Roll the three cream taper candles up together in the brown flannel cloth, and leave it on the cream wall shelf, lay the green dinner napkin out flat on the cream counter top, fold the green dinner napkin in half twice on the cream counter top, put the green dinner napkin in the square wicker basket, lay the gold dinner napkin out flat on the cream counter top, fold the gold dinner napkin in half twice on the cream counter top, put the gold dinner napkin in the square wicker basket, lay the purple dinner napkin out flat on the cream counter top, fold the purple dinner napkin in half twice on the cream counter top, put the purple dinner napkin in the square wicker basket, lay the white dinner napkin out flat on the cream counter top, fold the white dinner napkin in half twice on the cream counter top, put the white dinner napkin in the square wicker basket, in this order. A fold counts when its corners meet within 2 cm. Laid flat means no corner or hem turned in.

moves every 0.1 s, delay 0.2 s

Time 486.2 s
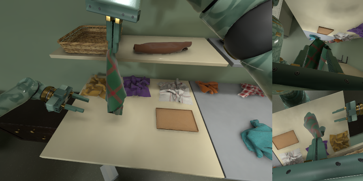C546 R481537324481598495403482519002e547518298 L439603323590542491511500599046e366571261 E506546

hold
hold
hold
hold
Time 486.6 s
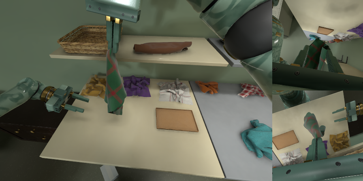C546 R481537324481598495403482519002e547518298 L439603323590542491511500599046e366571261 E506546

hold
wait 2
L503499501499500499500
L507498504499500497500
L513497507500500496500
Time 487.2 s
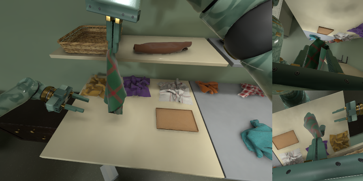C546 R481537324481598495403482519002e547518298 L439603323590542491511500599046e366571261 E506546

L517496509500500495500
L520496510499500494500
L521496511499500494503
L520496511500499495500
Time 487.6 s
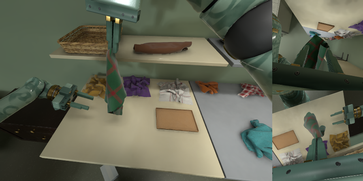C546 R481537324481598495403482519002e547518298 L445602326593536490511500599046e369576264 E506546

L518496510500499495500
L514496508500500495500
L509498505500500496500
L505498502
